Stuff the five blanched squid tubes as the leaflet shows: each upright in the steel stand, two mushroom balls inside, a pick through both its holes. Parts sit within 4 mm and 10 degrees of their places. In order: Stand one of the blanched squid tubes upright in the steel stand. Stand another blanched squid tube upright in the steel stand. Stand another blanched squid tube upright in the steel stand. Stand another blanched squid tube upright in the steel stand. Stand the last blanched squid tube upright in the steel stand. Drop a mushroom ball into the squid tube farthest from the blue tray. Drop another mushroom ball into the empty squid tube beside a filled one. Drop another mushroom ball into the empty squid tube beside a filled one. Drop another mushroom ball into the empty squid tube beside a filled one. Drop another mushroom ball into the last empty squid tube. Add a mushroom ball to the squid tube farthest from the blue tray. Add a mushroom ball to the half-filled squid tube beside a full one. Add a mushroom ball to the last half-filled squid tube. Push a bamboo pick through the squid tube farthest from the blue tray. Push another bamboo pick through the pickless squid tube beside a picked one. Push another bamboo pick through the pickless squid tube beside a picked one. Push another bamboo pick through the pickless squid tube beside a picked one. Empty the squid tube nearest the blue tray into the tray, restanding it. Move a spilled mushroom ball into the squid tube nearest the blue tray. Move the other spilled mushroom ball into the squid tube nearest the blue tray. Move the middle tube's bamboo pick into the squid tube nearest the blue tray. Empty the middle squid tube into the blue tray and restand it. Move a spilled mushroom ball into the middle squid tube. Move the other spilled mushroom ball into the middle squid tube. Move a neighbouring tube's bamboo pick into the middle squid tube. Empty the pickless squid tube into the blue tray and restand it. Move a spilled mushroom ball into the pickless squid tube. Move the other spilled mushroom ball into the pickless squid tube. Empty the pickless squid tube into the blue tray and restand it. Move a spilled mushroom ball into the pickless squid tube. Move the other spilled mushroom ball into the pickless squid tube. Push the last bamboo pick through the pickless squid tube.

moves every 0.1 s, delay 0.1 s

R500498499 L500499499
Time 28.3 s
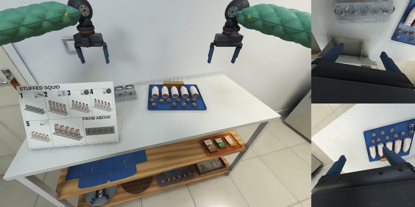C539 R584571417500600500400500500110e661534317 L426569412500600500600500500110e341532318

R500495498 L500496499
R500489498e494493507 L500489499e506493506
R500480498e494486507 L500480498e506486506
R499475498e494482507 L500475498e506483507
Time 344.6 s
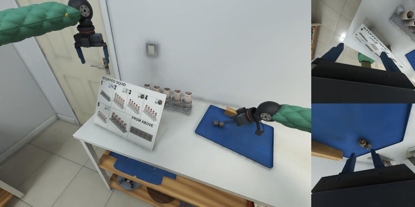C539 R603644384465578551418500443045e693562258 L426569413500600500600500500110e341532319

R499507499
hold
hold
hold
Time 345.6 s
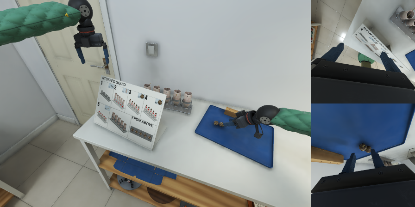C539 R603647384465578551417500444045e693563258 L426569413500600500600500500110e341532319

hold
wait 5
R497507503502497501497
R495515507503495502500
R493517509503495502500
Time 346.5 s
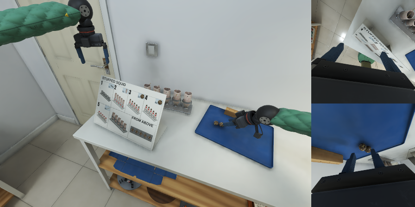C539 R603648384463577552418500442045e693563259 L426569413500600500600500500110e341532319

R493514509502497501500
R493511506501499500497
R494507505
R496503502500500500497
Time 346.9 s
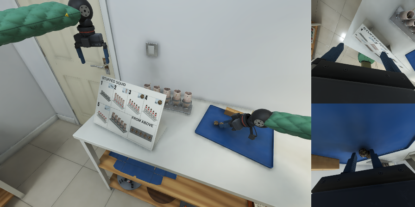C539 R600655388459575552421500438039e691566264 L426569413500600500600500500110e341531319

R498500500
R499499499
R499499500501500500497
hold
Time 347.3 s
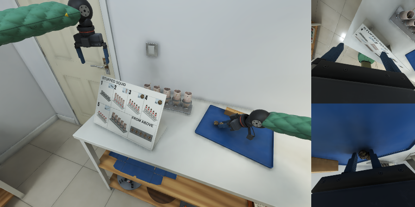C539 R600657389459575552421500438036e691567265 L426569413500600500600500500110e341531319

R498498499500500500497
hold
R499498499500500500497
hold
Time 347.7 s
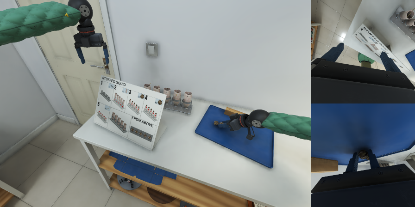C539 R599657389459575552421500438030e691567265 L426569413500600500600500500110e341531319

R499499498500500500497
hold
hold
R499499499
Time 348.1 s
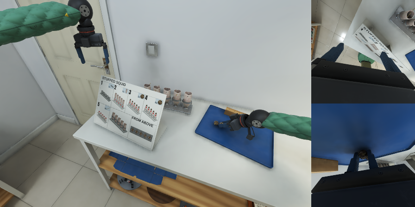C539 R599657389459575552421500438025e691567265 L426569413500600500600500500110e341531319

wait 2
R499495499
R499491499499500499500
R499488499497500497500e498496509
R500488498495500495500e497495512
R501491498491500493500e495495518
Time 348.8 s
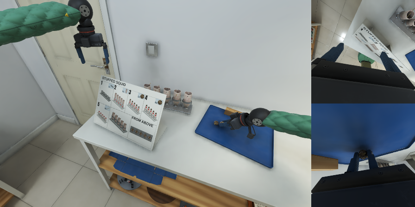C539 R599654389460577550421500438025e691566265 L426569413500600500600500500110e341531319

R502497497488500491500
R502499498487500490500
R502500497486500490500
R501498497486500490500
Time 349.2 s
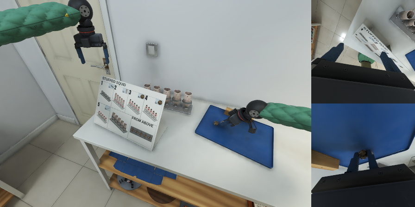C539 R601653388470588538421500438025e689564271 L426570413500600500600500500110e341532319

R502498497486500489500
R502498497486500489500
R502498497485500489500
R503498497486500489500
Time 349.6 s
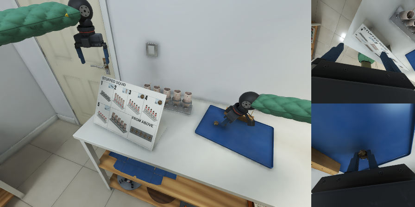C539 R602653387484597519421499438025e685563281 L426570413500600500600500500110e341532319

R502499496486500489500e482495537
R503498497486500489500
R502497497485500489500
R502498497485500489500
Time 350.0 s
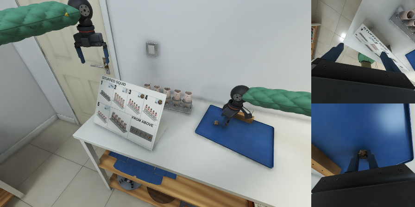C539 R603653386497600501421498439025e680560292 L426569412500600500600500500110e341531319

R502499497486500489500
R503498497486500489500
R503497497486500489500
R502498496486500489500
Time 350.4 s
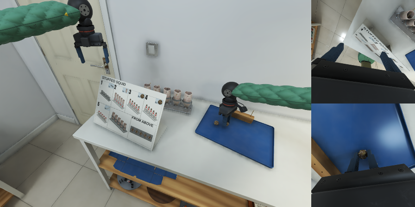C539 R605653385514596478421498439025e673559304 L426569412500600500600500500110e341531318

R502499496486500489500
R502499497486500489500
R503499497486500489500e472503533
R503501497487500490500
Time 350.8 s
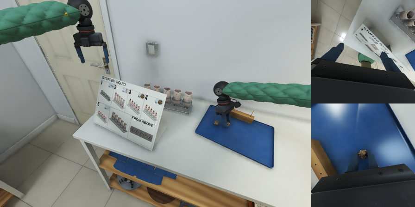C539 R606653384528587459420497440025e666559314 L426569412500600500600500500110e341531318

R502503498489500492500
R501505497492500494500
R501504498496500496500
R501503499498500498500
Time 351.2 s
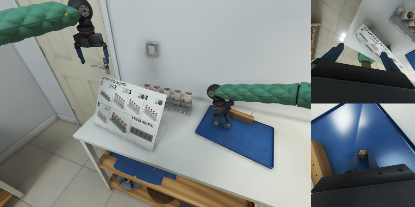C539 R607655383537576446420497440025e659561322 L426570412500600500600500500110e341531318

R501502499
R500502499
hold
hold
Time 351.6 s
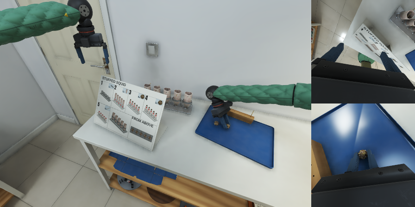C539 R607657383539573444420497441025e657562323 L426570412500600500600500500110e341531318

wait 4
R500499498
hold
hold
hold
R500498499500500500515
hold
hold
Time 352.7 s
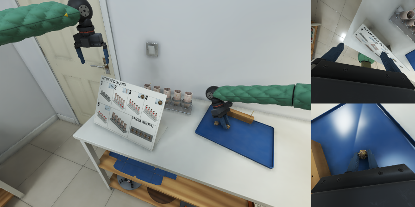C539 R607657383539573444420497440025e657562323 L426570412500600500600500500110e341531318

hold
R498493502
R493484508e484486516 Le506503507
R491479510502503499500e484478517
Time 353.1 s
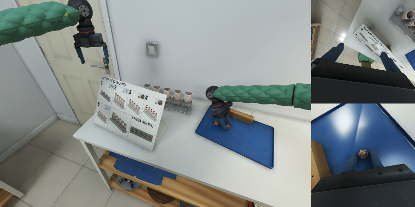C539 R607656384539573444420497440040e657562323 L426570412500600500600500500110e341531318

R493479507505509498500e491485509
R498486501507514498500e501497499
R500491498508516498500e504501496
R500495497508517498500e503502497
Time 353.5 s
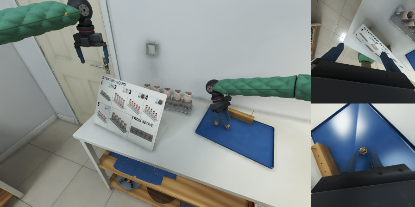C539 R605649386536575444415501447040e657554324 L426569412500600500600500500110e342531318

R499496498509517498500
R499496498509517498500
R499496498508517498500
R500496498508517498500
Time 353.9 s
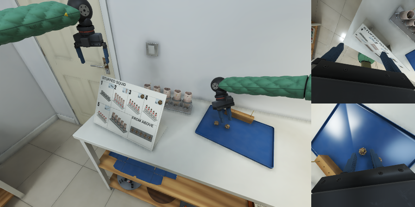C539 R604647386523582447404510473040e661553320 L426569412500600500600500500110e341531318

R500496498508517498500
R499496497508517498500
R500496498508517498500e504499495
R500496498509517498500
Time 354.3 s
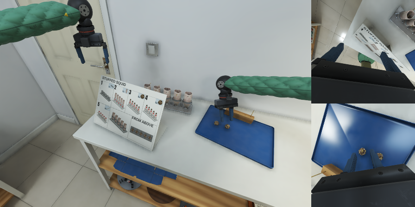C539 R604646386515586451401514496040e666554314 L426569412500600500600500500110e341531318

R500495499509517498500
R500495499508517498503
R500496498508517498500
R500496498509517497500
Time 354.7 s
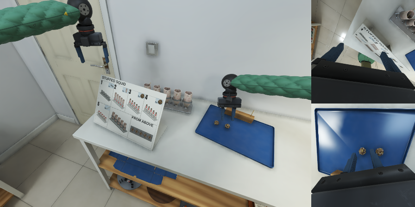C539 R604644386505592461405517526040e670552308 L426569412500600500600500500110e341531318

R500495499509517497500
R500495499508517498500e504498494
R500496499508517498500
R501496499508517498500
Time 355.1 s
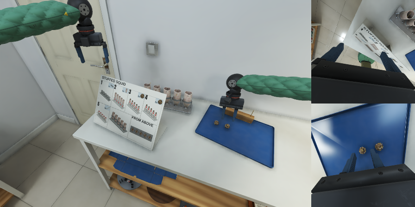C539 R604644386500596472415515551043e674551302 L426569412500600500600500500110e341531318

R500496499508517498500
R501495499509517498500
R501495499509517498500
R501495499509517497500
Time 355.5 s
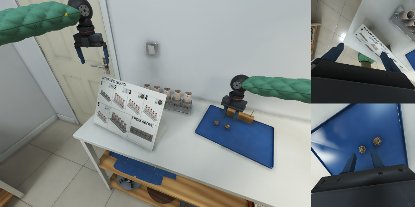C539 R605643386498599484431510572043e678552296 L426569412500600500600500500110e341531318

R501495498508517497500e503498495
R502497497507515498500e503498495
R504501495506513498500
R504507495504508499500
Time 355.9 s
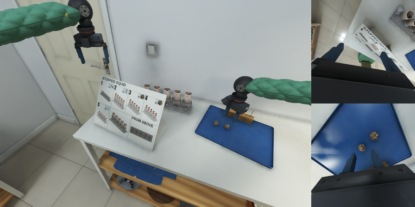C539 R606642385499600496451503587043e681551291 L426570412500600500600500500110e341532319

R501510496502503500500
R500508498501501500500
R499503499
hold
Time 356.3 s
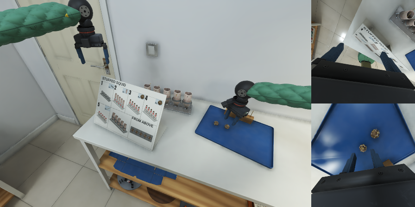C539 R607646384500600500458500591043e682553289 L426570412500600500600500500110e341532319

hold
hold
hold
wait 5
R499509498500500500497
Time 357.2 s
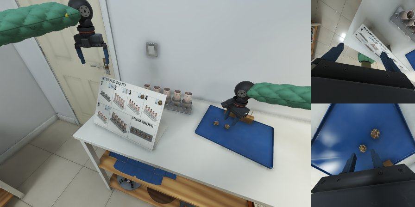C539 R607646384500600500458500591043e682553289 L426570412500600500600500500110e341532319

R499520498
R499524498500500500497
R499518499e494505513
R499511499500500500497
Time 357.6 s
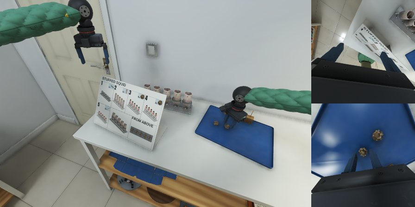C539 R607654384500600499458500591037e681556290 L426570412500600500600500500110e341532319

R499504500
hold
hold
R500498499501500500497
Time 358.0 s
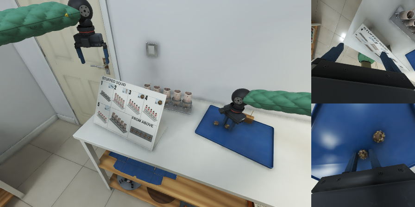C539 R607657384500600499458500591034e681556291 L426570412500600500600500500110e341532319

R500498499
R500498499500500500497
R499498499
R499498499500500499497
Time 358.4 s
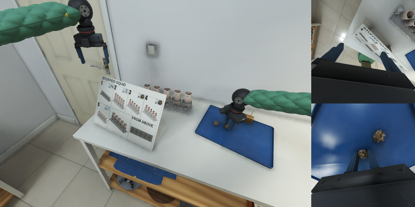C539 R607657384499600500458500591028e681556291 L426570412500600500600500500110e341532319

hold
R499499499500500500500
R499501499
R499503499
hold
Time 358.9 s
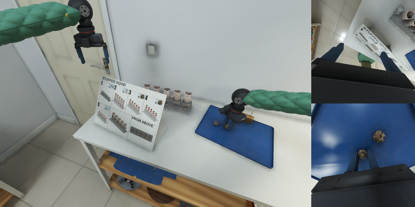C539 R607657384500600500458500591026e681556291 L426570412500600500600500500110e341532319

R500502499500500500496
R500502499500500500509
hold
R500502499500500500497
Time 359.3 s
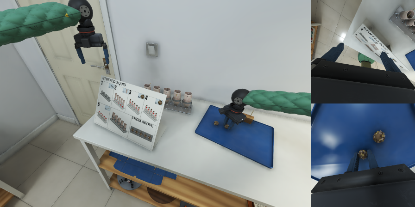C539 R607657384500600500457500591025e681556292 L426570413500600500600500500110e341532319

hold
hold
hold
hold
R499488498
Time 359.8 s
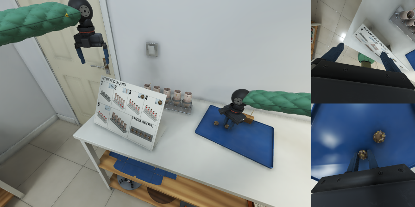C539 R607657384500600500457500591025e681556292 L426570413500600500600500500110e341532319

R498475499500500500496
R492463506500501500509e495489509
R483458512500502500500e490486518
R473463521500508499500e483487530
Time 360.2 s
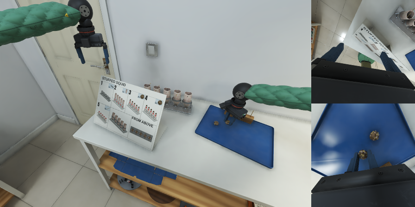C539 R605647386499600500458500591025e681554291 L426569412500600500600500500110e341532319

R465472527500514499500e477491539
R462477530500517500500e472492544
R463479529500517500500e471491542
R463479529501518500500
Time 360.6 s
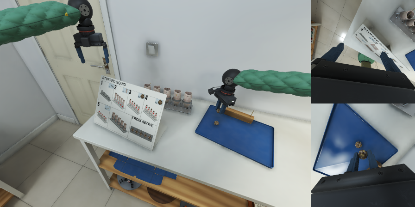C539 R591635397500600499477501597026e674548303 L426569412500600500600500500110e342531319

R462478529501518500500
R462479529500519501500
R463480529500519500500e464493539
R463480530500518500500e462492538
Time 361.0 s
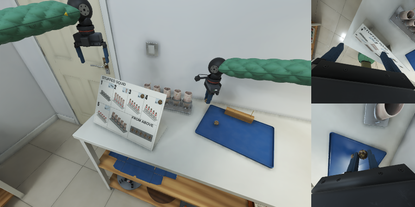C539 R577628408500600499501501600026e662544318 L426569412500600500600500500110e341531318

R462478530501518500500e460491537
R463480530501516500500
R465482528501514500500
R473497521500508500500
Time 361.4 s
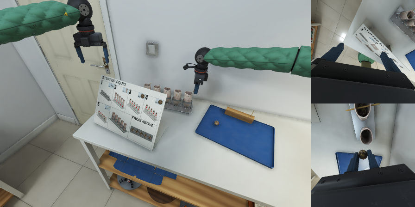C539 R560619423500600500529500596026e648540330 L426569412500600500600500500110e342531318

R485512512500503500500
R494516505
R499512500
R501507499
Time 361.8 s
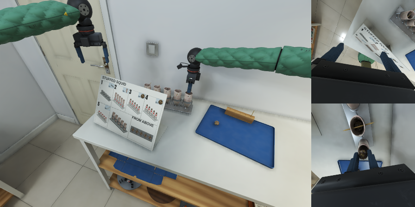C539 R554623428500600499534501594026e640542337 L426569412500600500600500500110e342531318

R501504499
R501502499
R501502499
R501501499
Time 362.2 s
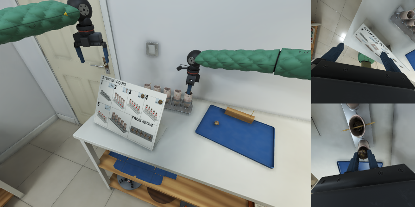C539 R554625428500600500534501594026e640543338 L426569412500600500600500500110e342531318

hold
hold
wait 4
R502499499e493501505
hold
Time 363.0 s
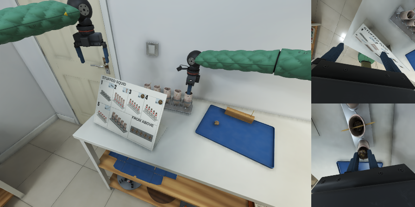C539 R554626428500600500534501594026e640543338 L426569412500600500600500500110e342531318

hold
R500498498
hold
hold
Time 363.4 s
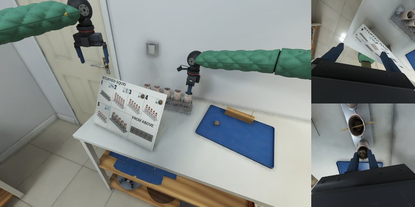C539 R554626428500600500534501594026e640543338 L426569412500600500600500500110e342531318

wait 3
R502499500
hold
hold
R501498499
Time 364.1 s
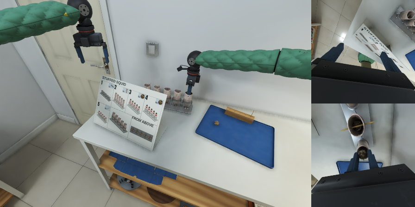C539 R554626428500600500534501594026e640543338 L426569412500600500600500500110e342531318

hold
R501498499501500500510
hold
hold
hold
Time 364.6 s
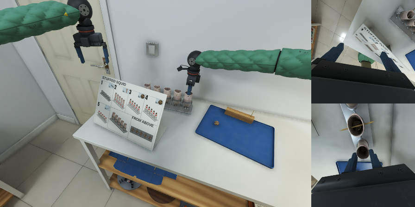C539 R554626428500600500534500594036e640543337 L426569412500600500600500500110e342531318

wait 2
R501497498
R503489498
R507482497
R516482493
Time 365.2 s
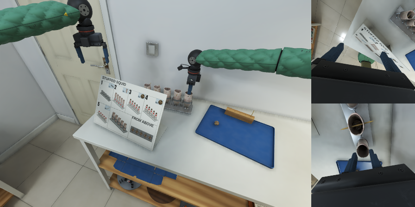C539 R555624428500600500534500594036e641542337 L426569412500600500600500500110e342531318

R524487490
R526492489
R522495491e508502494
R514497494e502502499
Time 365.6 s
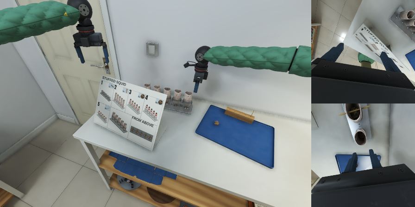C539 R564619425500600501534500594036e647541332 L426569412500600500600500500110e342531318

R506497498e497503503
R502498499e494502505
hold
hold
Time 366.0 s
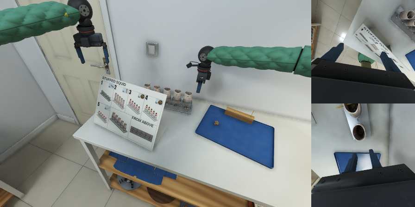C539 R566619424500600500534500594036e650540330 L426569412500600500600500500110e341531318

hold
hold
hold
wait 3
R500499498500486500508
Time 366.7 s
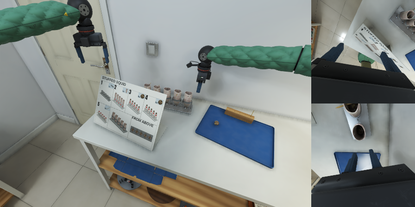C539 R566618424500600500534500594036e650539329 L426569412500600500600500500110e342531318

R500499498500471500500
R500499499500458500500e494506506
R501498499500449500500
R500498499500445500500
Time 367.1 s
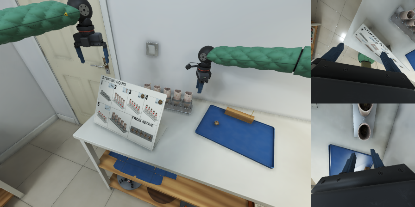C539 R566618424500600500498500600044e650541329 L426569412500600500600500500110e342531318

R500499499500445500500e494508506
R500499499500444500500
R501498499500443500500e494507506
R501499498500443500500
